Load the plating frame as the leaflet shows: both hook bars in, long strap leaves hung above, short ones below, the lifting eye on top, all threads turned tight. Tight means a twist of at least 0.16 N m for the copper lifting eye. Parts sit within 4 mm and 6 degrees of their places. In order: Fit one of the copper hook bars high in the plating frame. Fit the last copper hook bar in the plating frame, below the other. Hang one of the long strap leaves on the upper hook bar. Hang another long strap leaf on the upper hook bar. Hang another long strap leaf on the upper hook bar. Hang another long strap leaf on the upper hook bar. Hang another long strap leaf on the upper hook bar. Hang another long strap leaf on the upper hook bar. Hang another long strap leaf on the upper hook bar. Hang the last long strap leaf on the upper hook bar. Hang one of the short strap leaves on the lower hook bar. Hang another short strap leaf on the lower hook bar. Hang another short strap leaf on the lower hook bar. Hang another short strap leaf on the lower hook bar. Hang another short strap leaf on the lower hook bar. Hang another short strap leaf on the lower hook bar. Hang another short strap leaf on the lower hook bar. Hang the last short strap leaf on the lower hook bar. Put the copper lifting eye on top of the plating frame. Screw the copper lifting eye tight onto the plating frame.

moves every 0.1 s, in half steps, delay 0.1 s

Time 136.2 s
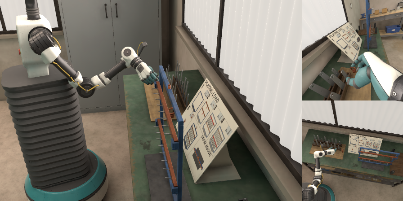C530 R508678619575566505508498400023t515520624i515573625m506544575r490540566l479539560e402690629

R564558530
R559562513501498498500
R551554503
R540540499
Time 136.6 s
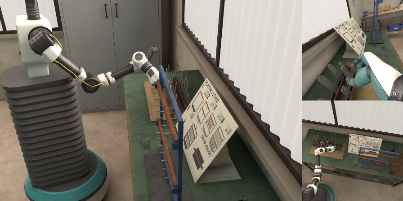C530 R521689625575566505508498400023t515520624i515573625m506544575r490540566l479539560e408685633

R525522501
R510508501
hold
hold
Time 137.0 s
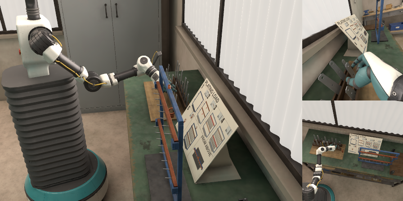C530 R526694625575566505509498400023t515520624i515573625m506544575r490540566l479539560e412683632

hold
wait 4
R498494499t500512500i501489500
R500492500498498499500t500504500i500497500m500500499r500500499l500500499
Rt500503500i500497500r499500500
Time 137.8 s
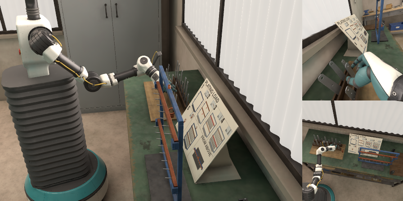C530 R526694625575566506509498400015t515526624i515568626m506544574r490540566l479539560e412683632

Rt500504500i500495500
Rt500504500i500495500
Rt500504500i500495500m500500501
Ri500497499r501500500
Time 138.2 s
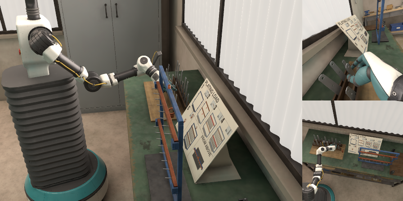C530 R526694625575565506509498400010t515529625i515564626m506544574r489540566l479539559e412683632

Rt500505498i500494498m500500498r501501498l500500499
Rm500500497r500500497l500500497
Rt500506499i501494499m500500497r500500497
Ri501495499m500500497r500500497l501501497
R492496500m500500497r500500497
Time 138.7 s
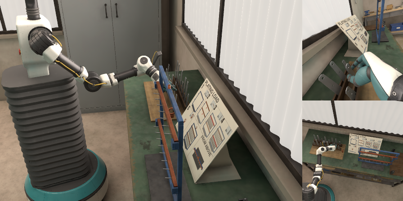C530 R526694625575565506509498400009t515529624i515562625m506544571r490540563l478539557e412683632

R484496499m500500497l500501498
R482486499m500500497r500501498
R485468500
R489438501
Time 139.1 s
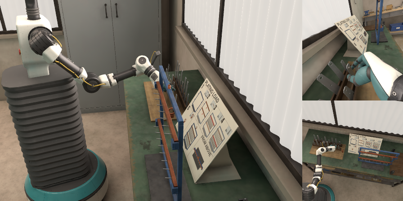C530 R524693625575566506510498400009t515530625i516563625m506544568r490541560l478540554e410684631

R489412501500500500500
R484394499
R475384499
R470378495
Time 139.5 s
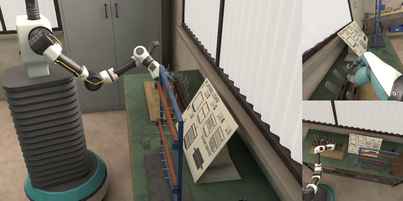C530 R522676624575566506510498400009t515530625i516563625m506544567r490541560l478540554e412682633

R469380486
R470398462501500498500
R474428425501500496500
R477456395500500494500
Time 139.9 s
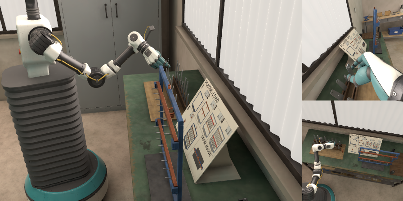C530 R516656619576565506510498400008t515530625i516563625m506544567r490541560l478540554e417677634

R479470381500502492500
R479474381500502492500
R479476381500500492500t502506499
R479476383500500492500
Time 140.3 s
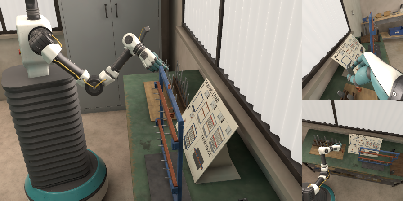C530 R513650596579561506509498400008t515530625i516563625m506544567r490541560l478540554e418679613

R479474381500500492500
R478474385500502492500
R480476392500502494500
R482480407500500494500
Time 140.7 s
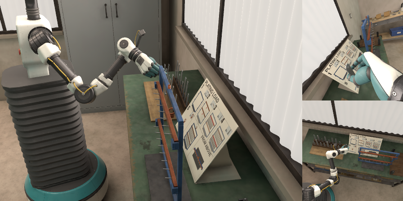C530 R510646573582557506509498400008t516530625i516563625m506544567r490541560l478540554e413676582

R487482431
R489486459
R494490484
hold
